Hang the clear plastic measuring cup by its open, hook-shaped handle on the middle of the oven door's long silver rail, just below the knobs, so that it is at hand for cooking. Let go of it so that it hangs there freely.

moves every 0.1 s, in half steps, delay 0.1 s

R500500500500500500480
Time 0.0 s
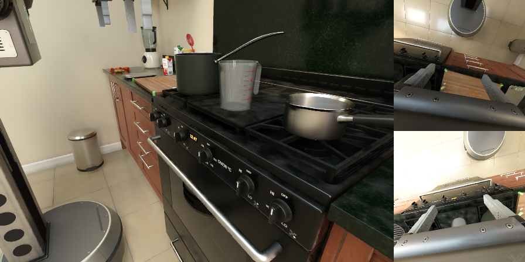C524 R466492391500600500446500584110e428400344 L409482477500600500447500585110e352387506

R513502501503500497500e509510494
R534508504506500493500e521528483
R563516507510500487500e531540479
R590526510516502481500
R610528512518502476500
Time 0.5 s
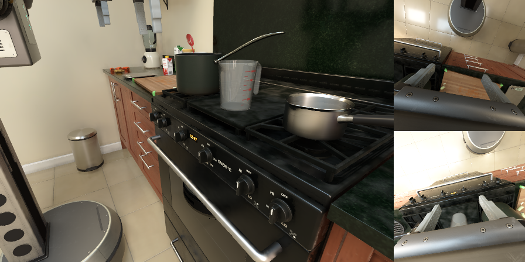C524 R475494392506600505446499584090e431405342 L409482477500600500447500585110e352387506

R617528512519502473500
R617528514519502473500
R617528512521502472500
R618528511521502472500
R618526511521502472500
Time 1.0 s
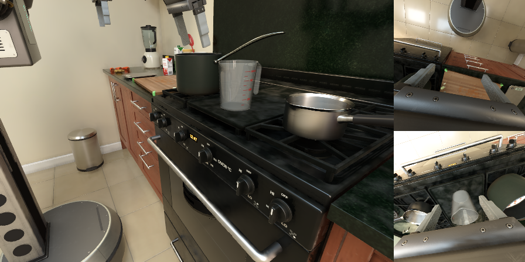C524 R504502395528593522447496585090e440417339 L409482477500600500447500585110e352387506

R617526512520502475500
R613524513520502475500e533546508
R592520511517500478500e528536511
R566512508512500482500
R538506504508500488500
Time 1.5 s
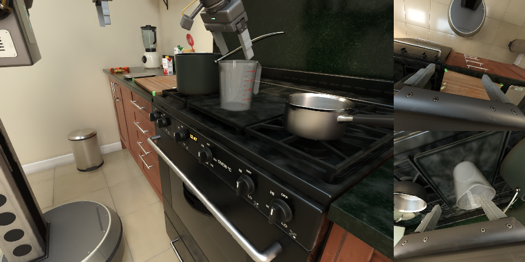C524 R531508397545582535447493585090e449429340 L410482477500600500447500585110e352387506

R516500502
hold
hold
hold
hold
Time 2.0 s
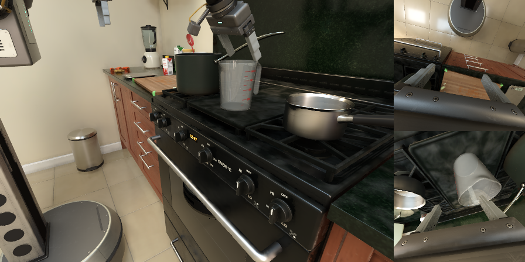C524 R534508398548579537447493584090e450431340 L409482477500600500447500585110e352387506

R501502502
R510516509
R521532515
R531550524
R536560527498500501500
R534554525
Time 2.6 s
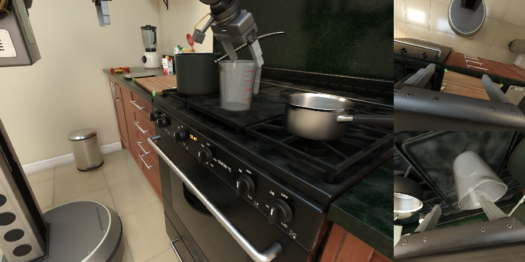C524 R538514400548579537447492584090e454434345 L409482477500600500447500585110e352386506

R524538518
R513518510
hold
hold
hold
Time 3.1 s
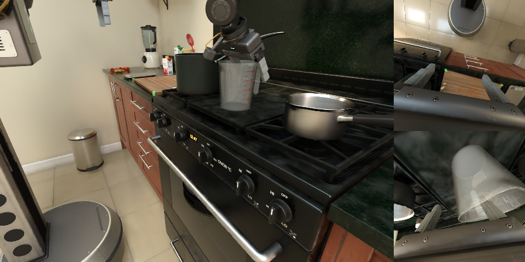C524 R543523404548580537447493584090e459439352 L409482477500600500447500585110e352386506

hold
R500500500500498500460
R500500500500498500460
R500500500500500500460
R498500501500500500460
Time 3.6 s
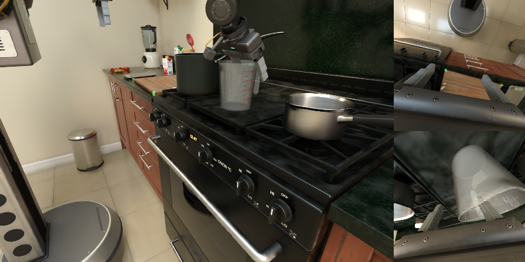C524 R543522404548580537446493584074e459439352 L409482477500600500447500585110e352387506

R498498501500500500460
R500498500500500500462
R500500500
hold
hold
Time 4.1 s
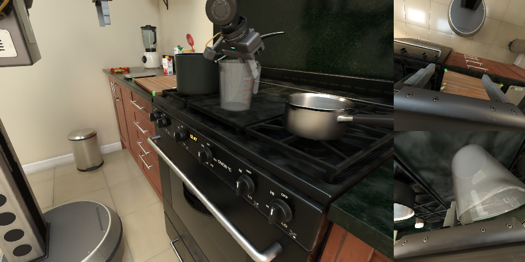C524 R543522404548580537446493584008e459439352 L409482477500600500447500585110e352387506

hold
R497490499
R494472496
R480452488
R460440475503500497500
R438446458504500494500
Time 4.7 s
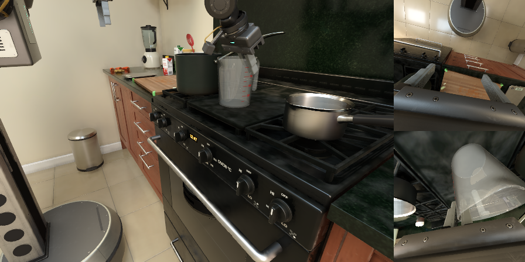C524 R542518403548580537446493584008e457437350 L410483477500600500447500585110e352387506

R422468445504500494500
R411490438504500494500
R409498437506500493500
R422500449
R446500467504500499500
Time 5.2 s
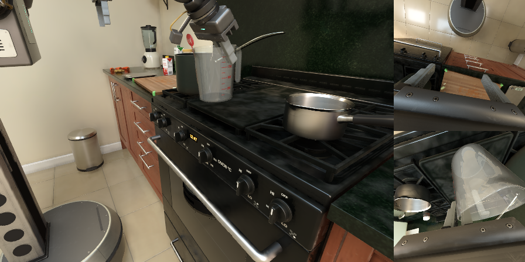C524 R523511390552576539446494584008e441438324 L409482477500600500447500585110e352387506

R464500480502500499500
R474500484501500497500
R474498484e475560463
R474498482502500499500e477554470
R471498481504500499500e473530474
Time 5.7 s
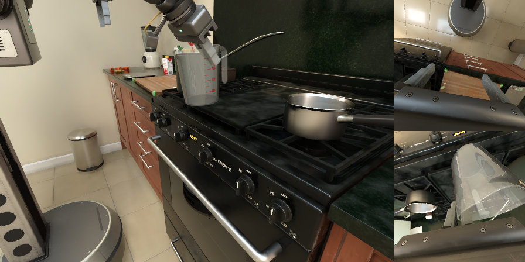C524 R513511383554574541446493584008e432451311 L409482478500600500447500585110e352387506

R465500477503500497500e461478477
R456500475502500495500e450434481
R448502467503500497500e442420484
R441510461503500497500
R431524450505500496500
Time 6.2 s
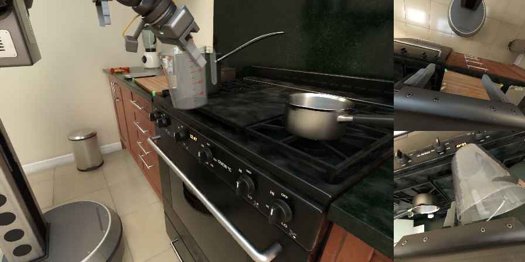C524 R503511377556571542445493583008e422445305 L410482477500600500447500585110e352387506

R425542446504500494500
R426562450504500494500
R437578460504500494500
R451592470505500496500
R468602478505500496500
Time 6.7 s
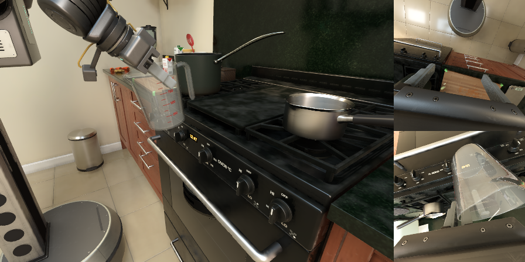C524 R486523366560567545445493583008e408438300 L409482477500600500447500585110e352387506

R479606485
R483610490503500497500 L500500500
R486610493
R486608493501500497500
R487600494501500497500
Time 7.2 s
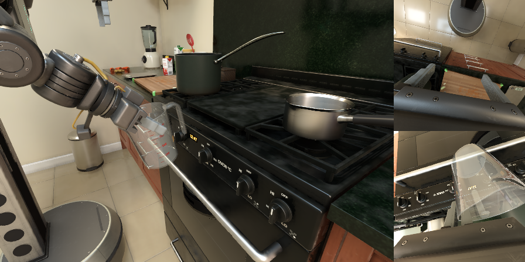C524 R480550362562563547445493583008e416454300 L409482477500600500447500585110e352387506

R490588496503500497500
R492564497
R495536498
R496516500
R498506501
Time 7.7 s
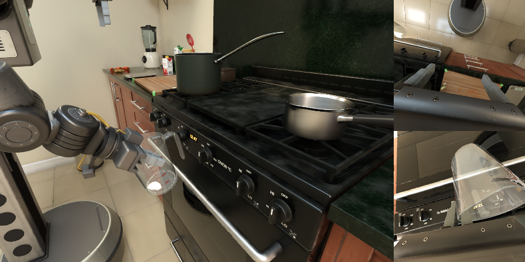C524 R478570360563561548445493583008e424470304 L410482477500600500447500585110e352387506

R498500501
hold
hold
hold
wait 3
R499498503
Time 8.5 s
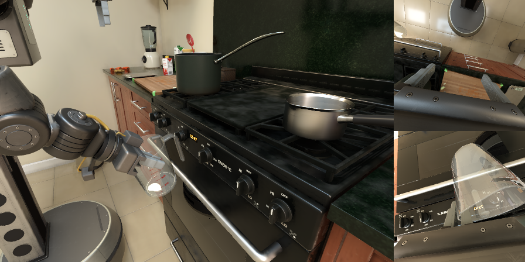C524 R478570360563561547445493583008e425471304 L409482477500600500447500585110e352387506

hold
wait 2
R501516504502502499500
R505534507502504499500
R508552510502508499500
R511562511502508499500
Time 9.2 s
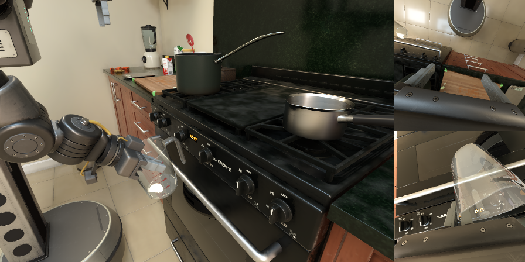C524 R479575361564561547446492584008e426474305 L409482477500600500447500585110e352387506

R511566511504506499500
R512562508
R510560509503502497500
R510558509
R507556508503500497500
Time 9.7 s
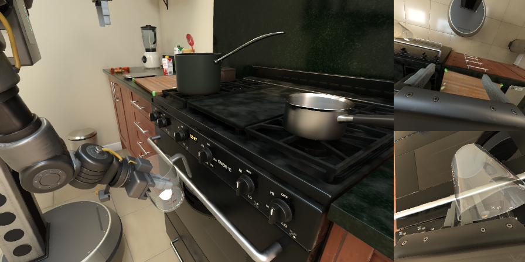C524 R482591364567558546449491586008e431490311 L409482477500600500447500585110e352387506

R509548505503500497500
R507542506503500497500
R509534505502502495500
R506530504502500495500e503538523
R504526505502500495500
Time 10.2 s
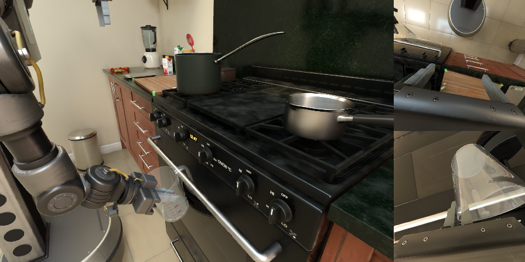C524 R484603365569555546449491586008e431504317 L409482477500600500447500585110e352387506

R503514503
hold
hold
hold
R498498501500500500540
R500500500500500500540
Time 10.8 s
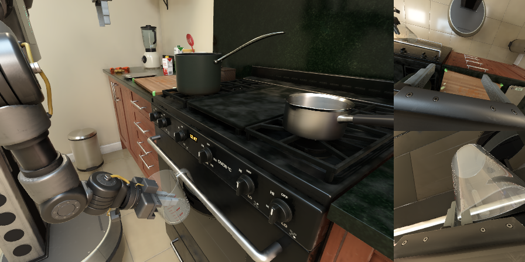C524 R485606366570554547449492586008e431508320 L409482477500600500447500585110e352387506

R500500500500500500540
R500500500500500500540
R498500501500500500526
hold
hold
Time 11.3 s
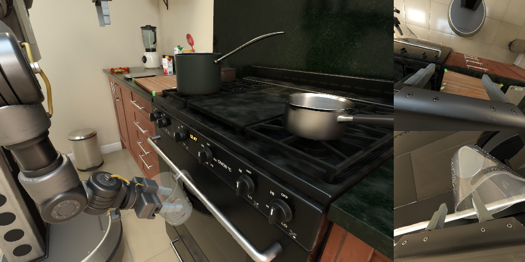C524 R485606366570554547449492586059e431508320 L409482477500600500447500585110e352387506

hold
R494492496
R483478490
R470460479
R457444472
R449434464
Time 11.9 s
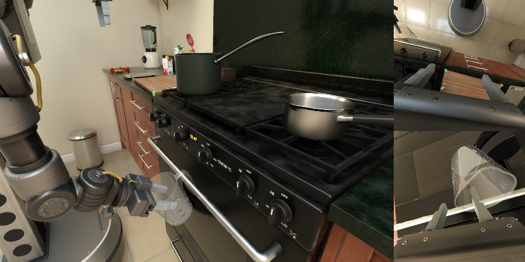C524 R480600363570554547449492586059e431505317 L409482477500600500447500585110e352387506

R444430462
R445430464
R447432465
R456442470502500499500
R465456477
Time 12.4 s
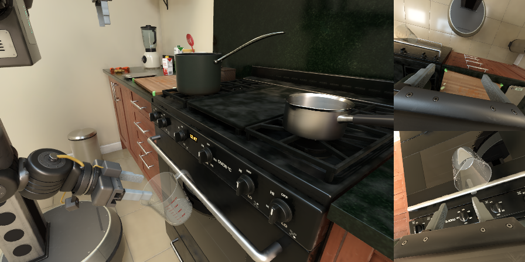C524 R467583354570554546449492586059e427489308 L409482477500600500447500585110e352387506

R478474487
hold
R500498500
hold
hold
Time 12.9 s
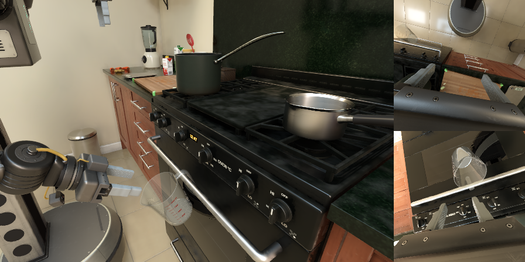C524 R463579351570554547449492586059e425483305 L409482477500600500447500585110e352387506

hold
hold
hold
hold
hold
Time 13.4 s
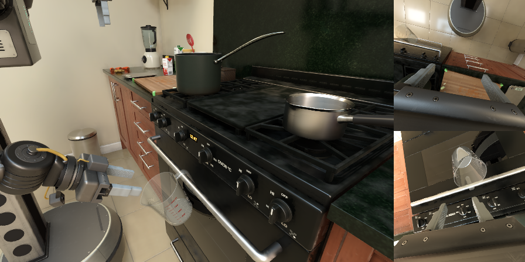C524 R463579351570553547449492586059e425483305 L409482477500600500447500585110e352387506

hold
hold
hold
hold
hold
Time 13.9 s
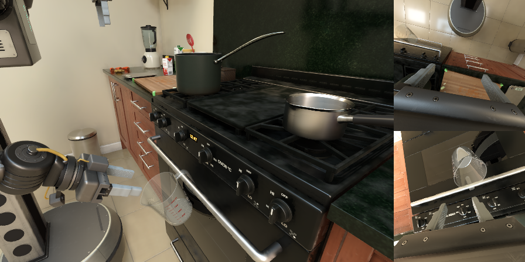C524 R463579351570553547449492586059e425483305 L409482477500600500447500585110e352387506

done
